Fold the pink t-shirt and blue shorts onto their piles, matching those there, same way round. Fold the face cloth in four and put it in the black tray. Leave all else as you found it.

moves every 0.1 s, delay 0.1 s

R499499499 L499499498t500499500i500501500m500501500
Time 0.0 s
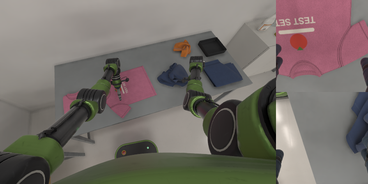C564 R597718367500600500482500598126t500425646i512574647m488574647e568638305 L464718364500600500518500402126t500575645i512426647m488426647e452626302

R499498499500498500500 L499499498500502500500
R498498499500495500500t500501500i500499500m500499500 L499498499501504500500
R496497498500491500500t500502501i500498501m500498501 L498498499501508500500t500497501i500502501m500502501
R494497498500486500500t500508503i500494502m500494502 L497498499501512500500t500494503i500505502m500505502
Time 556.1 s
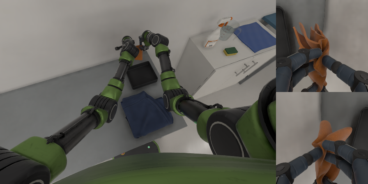C564 R507671429469587538542549423000t500493642i512509644m488510645e544638308 L485671420500587550471452583000t500508642i512491644m488491645e463631295

R500518498 L500518499
R501518497 L500518497
R502517492 L502516492
R504515486501501500500 L504515485501500501500
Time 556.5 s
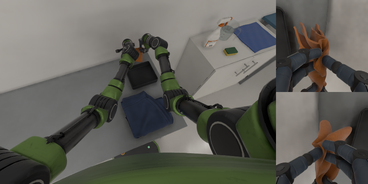C564 R507677429469587538542549423000t500493642i512509644m488510645e544638307 L485677421500587550471452583000t500508642i512491644m488491645e463630295

R506513480 L506513480502500501500
R508512477502500500500 L508512477
R508511477 L508511477
R508511478501500501500 L508511477501500500500
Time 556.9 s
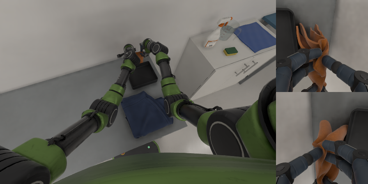C564 R509682423469587539541549424000t500493642i512509644m488510645e546642302 L487682415500586551471451582000t500508642i512491644m488491645e463634291

R507510478501500501500 L507510478
R507510478 L507510478501500500500
R507509478501500500500 L507509478501500501500
R508509478 L507509478
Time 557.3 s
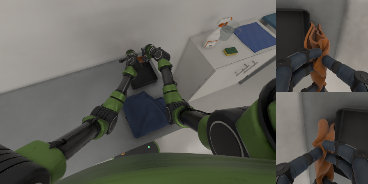C564 R512686416468586540541551424000t500493642i512509644m488510645e547646294 L490686408500585552471450582000t500508642i512491644m488491645e463639284

R508510478 L507510479
R507511479 L507511479
R507511480 L507512480
R507512480499500500500 L506512480499500500500
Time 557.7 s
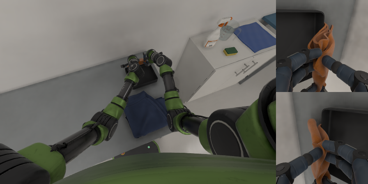C564 R515690408469586541541551425000t500493642i512509644m488510645e549649285 L493690400499585553472449581000t500508642i512491644m488491645e463642278

R507513480498500500500 L506512480498500499500
R506513481498500499500 L506513480
R506513481497500499500 L506514480497500499500
R506512481497500498500 L506513481497501499500
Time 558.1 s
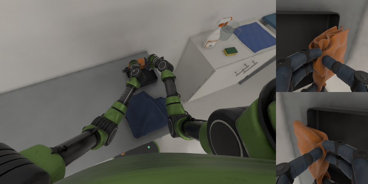C564 R517694403469586540541550424000t500493642i512509644m488510645e550651281 L495694394500586551471451582000t500508642i512491644m488491645e462644274

R507512480496500498500 L507512480496501498500
R507512480496500498500 L507512480496501498500
R507511481496500498500 L506510481496500498500
R506509483496499498500 L505510483496500499500
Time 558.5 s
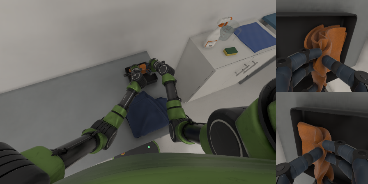C564 R519699396471589536542546422000t500493642i512509644m488510645e551652276 L498699388502588548471455584000t500508642i512491644m488491645e462646271

R504507486496499499500 L504507486496500499500
R503505489497500499500 L503505489497501499500
R502503493498500499500i500484493
L501501496
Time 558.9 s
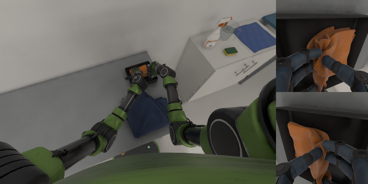C564 R521702391472591532543542420000t500493642i512509644m488510645e551652273 L500702383503590544471459586000t500508642i512491644m488491645e461647269

hold
hold
hold
R499494500 L499495499
R499490500 L499490499
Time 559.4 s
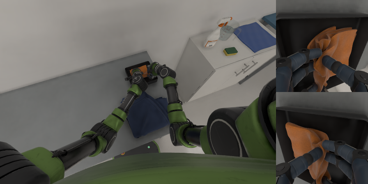C564 R522703390472591531544540420000t500493642i512509644m488510645e551652273 L500702382503590543471460587000t500508642i512491644m488491645e461647268

R499483500 L499483500500499500500
R499478500501500500500 L499479501
R499474502501500501500 L498475502
R498472503 L498472503501500500500
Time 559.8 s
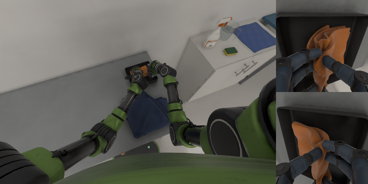C564 R522698391472591531544541420000t500493642i512509644m488510645e551652273 L500698383503590543470460587000t500508642i512491644m488491645e461647268

R498471505501500501500 L497471504
R497472506 L497472505501500500500
R497472507501500500500 L496472506
R496472508501500500500 L496472508501500500500
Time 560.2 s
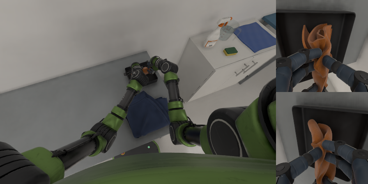C564 R521687393471590532543542420000t500493642i512509644m488510645e551652275 L499688385503590544470459586000t500508642i512491644m488491645e461646269

R495472510501500500500 L495471511502500501500
R494471513502500501500 L494471513
R493472515 L493472516
R493474517 L492474518502499500500
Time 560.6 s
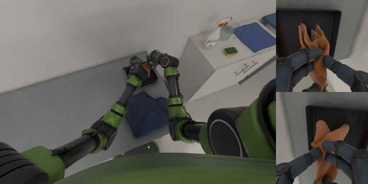C564 R520679396471590533543543421000t500493642i512509644m488510645e550651279 L498679388503589545470458586000t500508642i512491644m488491645e462645271

R492477519501500500500 L492478519
R491481520502500500500 L491482520502500501500
R491487521 L490487521
R491491523502500501500 L490491522502500501500
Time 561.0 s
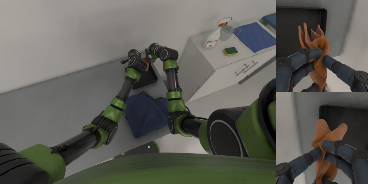C564 R517671403471589534543544421000t500493642i512509644m488510645e549649286 L495672395502589546470456585000t500508642i512491644m488491645e463643277

R490495525 L489495524
R489496526502500501500 L488496526
R488496528 L487497528502500500500
R487497529 L487497529
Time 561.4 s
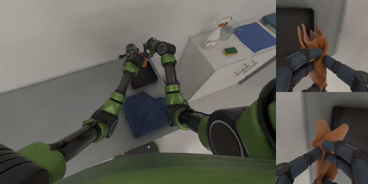C564 R514669412470588536543546422000t500493642i512509644m488510645e548646294 L492669403501588548470455584000t500508642i512491644m488491645e463640283

R488497528502501500500 L488498528
R489498526 L489498526502500501500
R491500522502500501500 L490500522
R492504518502500501500 L491504518502500501500
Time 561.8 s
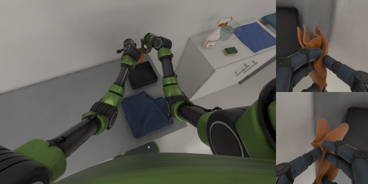C564 R510669423470588538542548423000t500493642i512509644m488510645e545641304 L488669415501587549471453583000t500508642i512491644m488491645e463634291

R493513515503500501500 L493512515503500501500
R494522512503501501500 L494522512503499501500
R496526507503501501500 L496526507503500501500
R499526501503501501500 L498527501503500501500
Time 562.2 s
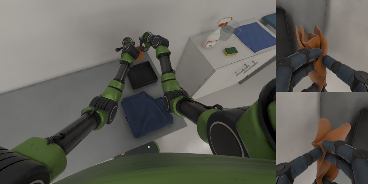C564 R507673428469586540541550424000t500493642i512509644m488510645e545639307 L486673420500586551471451582000t500508642i512491644m488491645e463631294

R502523492504500501500 L502523492504500501500
R505521484505500502500t500519489 L505521484505500501500
R508519477505500502500 L507519477505499502500
R509518475505501502500 L508518474505499502500
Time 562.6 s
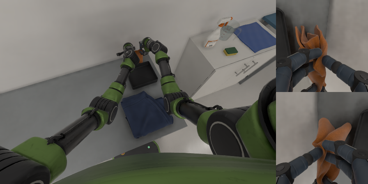C564 R508682426467584544540554426000t500493642i512509644m488510645e546642301 L486683418498583555471447580000t500508642i512491644m488491645e464634291

R509518475505501502500 L509518474505499502500
R508518476505500502500 L508518476505500501500
R508518477504500502500 L508518477505500501500
R508518478504500502500 L508518477504500501500
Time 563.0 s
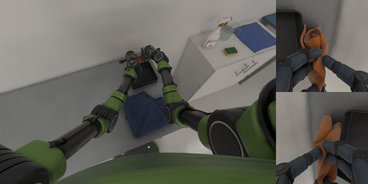C564 R511689418466580549538559429000t500493642i512508644m488510645e548647292 L489689410496580560472442576000t500508642i512491644m488491645e464639284

R508518478504500501500 L508518478504500502500
R508519478504501501500 L508518478504500502500
R507520479503501501500m500483492 L506520479
R506521480503500502500 L506521480503499501500
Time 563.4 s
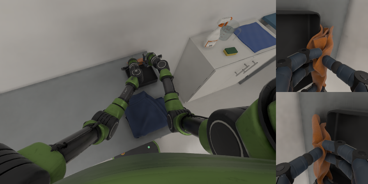C564 R514695412465578552537563432000t500493642i512508644m488510645e549649286 L492695404495578563473438574000t500508642i512491644m488491645e464641279

R506522481503500501500 L506522481503499501500
R506522481 L506522481
R507519482500500500500 L507519482500500500500
R506516483498500499500 L506516483498500499500
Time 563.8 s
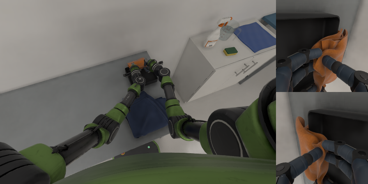C564 R516702406464576554536565433000t500493642i512508644m488510645e550651280 L494703398493575565473436572000t500508642i512492644m488491645e464643276

R505511485497500499500 L505512485497501499500
R503508488496500498500 L503508487496501498500
R502504492 L502504492
hold
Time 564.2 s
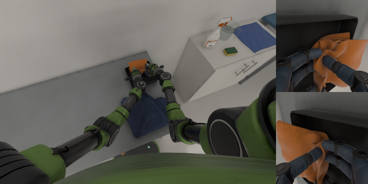C564 R518707401465578552537563431000t500493642i512508644m488510645e550652276 L496708393495577563473438574000t500508642i512492644m488491645e464644274

hold
hold
hold
hold
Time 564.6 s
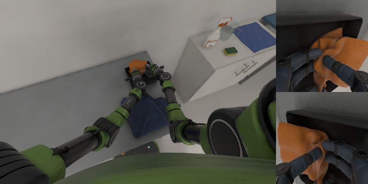C564 R518708400465579551537561431000t500493642i512508644m488510645e551652276 L497708392495578562472439575000t500508642i512492644m488491645e464644274

hold
hold
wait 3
R500499498499499500500 L500499497499500500500
R501500496497499499500 L500499495497500499500
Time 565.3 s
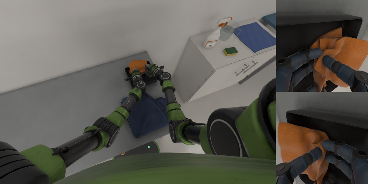C564 R518708400465579551537561431000t500493642i512508644m488510645e551652276 L497708392495578562472439575000t500508642i512492644m488491645e464644274

R502500493495499498500 L501500493494501498500
R502501491492499497500 L502500492492501497500
R502500491490499496500 L502500491491501497500
R503500491489499495500 L503500490490501496500
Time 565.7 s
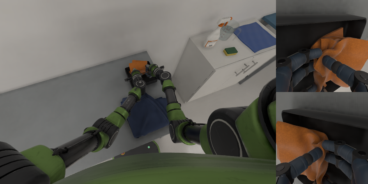C564 R519708398466582546539557428000t500493642i512508644m488510645e551652276 L497708390497582557472444578000t500508642i512491644m488491645e464644273

R503500492489499495500 L503500491489502496500
R503499492489499495500i500484492 L502499492488502496500
R502499492488499495500 L502499492488501496500
R502499492488499495500 L502498493488501495500
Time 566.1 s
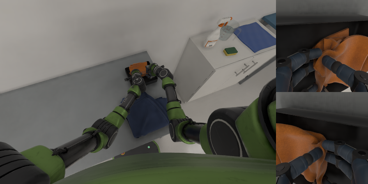C564 R520709395470589535543545422000t500493642i512508645m488510645e551651277 L498709387502588547471456585000t500508642i512491644m488490645e463645272

R502499493488499495500 L502499493488501495500
R502499493488499495500 L502498493488501495500
R502498493488499495500 L502498492488501496500
R502498493488499495500m500482492 L502498493488502496500
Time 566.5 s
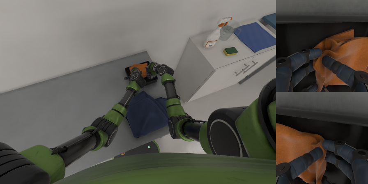C564 R521709393475594521546531417000t500493642i512508645m488510645e550651281 L499709385507594533470470590000t500508642i512491644m488490645e462644274

R502497493489499495500 L501498494489501496500
R502498494490499496500 L501498495490501496500
R501498495492500497500 L501498495492501497500
R501498496494500498500 L501498495494501497500
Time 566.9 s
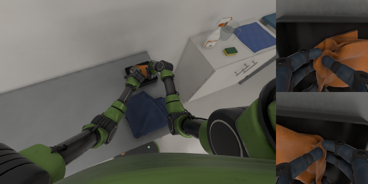C564 R522709390480598508549517414000t500493642i512508645m488510645e549649285 L500709382512597521470484594000t500507642i512491644m488490645e462643277

R500498497496500498500
L500498498498500499500
hold
L499499499
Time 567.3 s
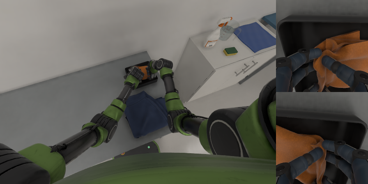C564 R522708389482598503549511413000t500493641i512509645m488510645e549649287 L501708381515598515470490595000t500507641i512491644m488490645e462642278

hold
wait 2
R500499500502500501500 L499499500502500501500
R499500501503500501500 L499500501504500501500
R499500501506501502500 L498500502506499502500
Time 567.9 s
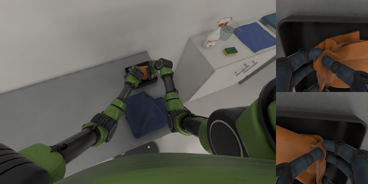C564 R522708390482598503549511414000t500493641i512509645m488510645e549649287 L500708381514598515470490595000t500507641i512491644m488490645e462642278

R498501502508501503500 L498501503508499502500
R498501503510501504500 L498500503509499503500
R498500505511501504500 L498501503511499504500
R498500505511501504500 L498500504511499504500
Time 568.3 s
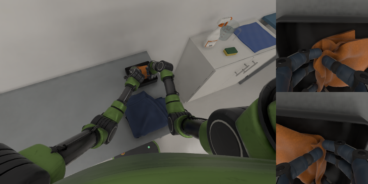C564 R522709391479597511548520415000t500493642i512508645m488510645e550650284 L500709383512597523470481593000t500507642i512491644m488490645e462643276

R498500505511501504500 L497500505512499504500
R497500505512501505500 L497500506512499504500
R497500505512501505500 L497500505512499504500
R497500505512501505500 L497500505512499505500
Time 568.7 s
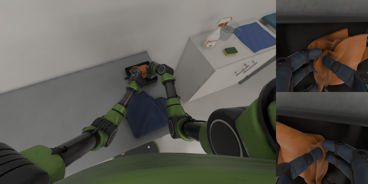C564 R521709393474594524546534418000t500493642i512508644m488510645e550651280 L499709385507593536470467590000t500508642i512491644m488490645e462644274

R497499506511501505500 L497499505512499505500
R497499505511501504500 L497499505511499504500
R497499505510501504500 L497499505510499503500
R498499504508501503500 L498499504508499503500
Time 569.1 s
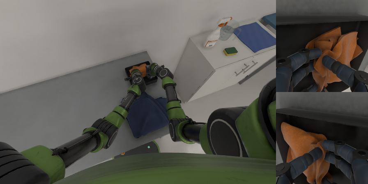C564 R520709396469587538542548423000t500493642i512508644m488509645e551652276 L498709388501587550471453583000t500508642i512491644m488490645e463645272

R498499503506501502500 L498499503506499502500
R499498501504501501500 L499498501504500501500
hold
Lt500481489
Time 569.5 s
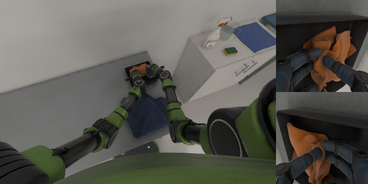C564 R519709397467584543540554426000t500493642i512508644m488509645e551652276 L498708389498583555471447580000t500508642i512491644m488491645e463645272

hold
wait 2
R499499499499500500500t500517491i500486494m500485493 L499499499499500500500t500483491i500514494m500515493
R499499499498500499500t500506497i500495498m500494497 L499499499498500500500t500494497i500505498m500506497
R499498499496499499500t500493502i500506501m500505500 L499499499496500499500t500506502i500494501m500495501
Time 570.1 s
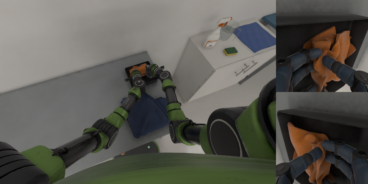C564 R519709397467584544540554426000t500492642i512508644m488509645e551652276 L497708389499583555472447580000t500508642i512491644m488490645e463645272

R499498498494499498500t500489503i500509502m500508501 L499499498494500498500t500511504i500491502m500492502
R500498498493499497500t500484504i500513502m500512502 L500499497492500497500t500515504i500487502m500489502
R500498497492499496500t500490502i500508501m500508501 L500498497491500497500t500510502i500492501m500491501
R500498497491499496500t500493501i500507501m500507501 L500498497491501497500t500507500i500493500m500492500
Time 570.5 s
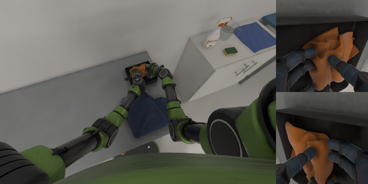C564 R519708397470588536543547422024t500478646i512520647m488520646e550651278 L498708388501588548470455584025t500521646i512480646m488480647e463644273

R500498497490499496500t500497500i500504500m500504500 L500498497490501496500i500497500m500497500
R500498497489499496500t500497500i500504500m500504500 L500497497490501496500t500503500i500496501m500497500
R501498497489499496500t500497500i500504500m500504500 L501497497490501496500t500503500i500496500m500497500
R501498496489499496500 L501497497490501496500i500497500
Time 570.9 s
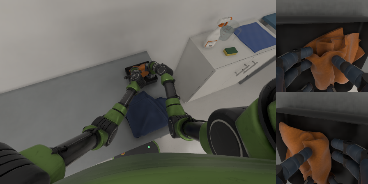C564 R519708396473593526545536418032t500475646i512524647m488524647e550651281 L498708388505592538470465588032t500525646i512476647m488476647e463644275

R501497496490500496500t500497500i500502500m500503500 L501497497490501496500t500503500i500497500m500498500
R501497496490499495500 L500497496490501496500
R501497497490499495500i500502500 L500497496490501496500m500499500
R500497498491499496500i500501500 L500497497490501496500
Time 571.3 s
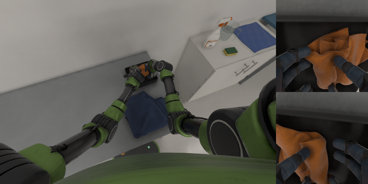C564 R520708395477596514547524415038t500472646i512526647m488527647e549649285 L498708386509596527469477592037t500528646i512473647m488474647e463643277

R500497497491500497500 L500497498491501496500
R500497498493500497500 L500498498493501497500
R500497498495499498500 L500498498495501498500
R499498498497499498500 L500498498497501499500
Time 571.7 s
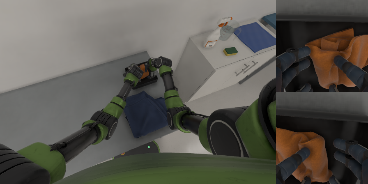C564 R521707394481598505548513413039t500472646i512527647m488527647e549648289 L499707386514598517470488594038t500528646i512473647m488473647e463641280

hold
hold
hold
R500499499498500500500t500499500i500501500m500501500 L499499499498500499500t500501500i500499500m500499500
R500499499496500499500t500498500i500502500m500502500 L499499499496500499500t500503500i500497500m500497500
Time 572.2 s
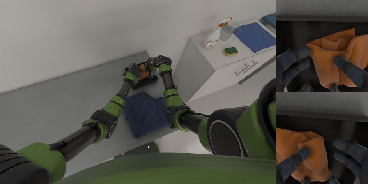C564 R520707394482598503549511414039t500472646i512527647m488527647e548647291 L499707385514598515470490595038t500528646i512473647m488473647e463640281

R500499500494500498500 L499499500493500498500
R499500500492500497500t500497500i500504500m500503500 L499499500491501497500t500503500i500496500m500496500
R500499500490499496500t500497500m500503500 L499498500489501496500
R500499500488499495500t500497500i500503500m500503500 L499498499488501496500t500504500i500496500m500496500
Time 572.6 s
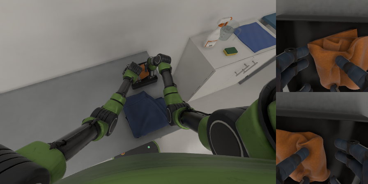C564 R521707394484599496549505413043t500469646i512529647m488529647e548646294 L499707385516598508470497595044t500531646i512470647m488470647e463639285

R500498500487499495500t500496500i500503500m500504500 L500498499487501496500
R500499499487499495500i500503500 L499499499487502496500t500504500i500497500m500497500
R501498499487499495500t500495500i500505500m500505500 L499498498487502495500t500505500i500495500m500496500
R501498498487499495500 L499497497487501495500t500505500i500496500
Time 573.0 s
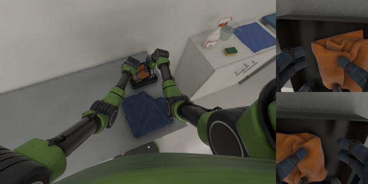C564 R521707393490598482550489414051t500465646i512533647m488533647e546641303 L499707385521598493472513595051t500534645i512467647m488466647e463634292

R502497497487499495500t500492500i500507500m500507500 L500497496487501495500t500509500i500494500m500494500
R502497495488499495500t500495500i500504500m500504500 L500497495488501495500t500507500i500497500m500496500
R503497494489499495500t500492500i500505500m500505500 L501497493489501495500t500509500i500495500m500494500
R502497493491499496500t500494500i500504500m500504500 L501497492491501496500t500507500i500496500
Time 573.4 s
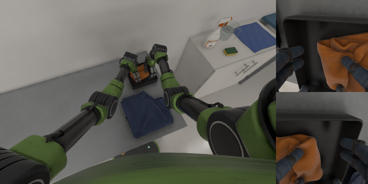C564 R522707392495594467550473418063t500459646i512539647m488539647e545636311 L499706384526594478475528592064t500542645i512461647m488461647e464627299

R503497491493499497500t500495499 L502497491493501497500
R503498490495499498500t500497499 L502497490494500498500i500498500
R504498489496500498500 L503498489496500498500
R504499488496500498500 L503498488496500498500t500499500
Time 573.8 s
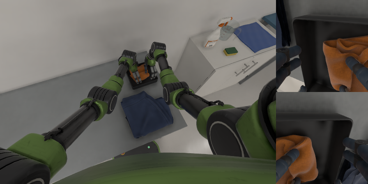C564 R523706390499591458550464421073t500453645i512543647m488543647e544633314 L500706381530590469477538589074t500549645i512458647m488457647e464624302

R504499487t500501500 L503499487t500498500
R503499488497500499500t500502501 L503498487498501499500t500497500
R503499489t500503501 L503499488t500497500
R502499492 L503499491t500497500
